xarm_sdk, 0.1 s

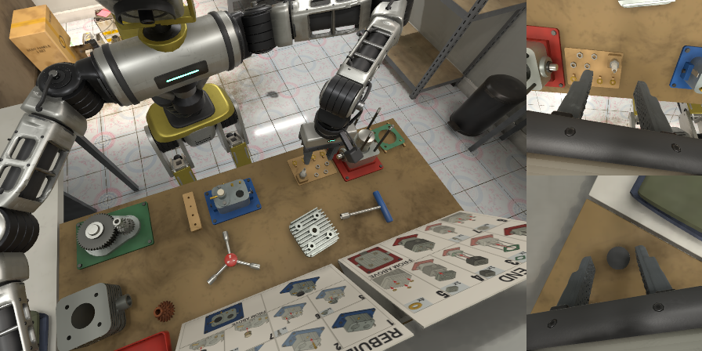R 609 -509 60, 24 -36 -90, -83 -55 0, 50. L 362 226 192, 0 0 -100, -27 -96 0, 50. Base. Camera 590 -49 736, -40 21 -89, 47 88 -1
right.set_servo_cartesian([609.1, -509.1, 60.0, -180.0, -25.7, -56.6])
right.set_gripper_position(384)
left.set_servo_cartesian([362.4, 225.7, 192.2, -179.8, 0.3, -15.4])
left.set_gripper_position(388)
base.move(0.0, 0.0, 0.0)

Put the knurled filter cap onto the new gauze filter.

right.set_servo_cartesian([610.1, -507.2, 45.4, -179.8, -26.1, -56.7])
left.set_servo_cartesian([362.6, 225.8, 192.2, -179.9, 0.3, -15.4])
base.move(0.1, 0.0, 0.0)
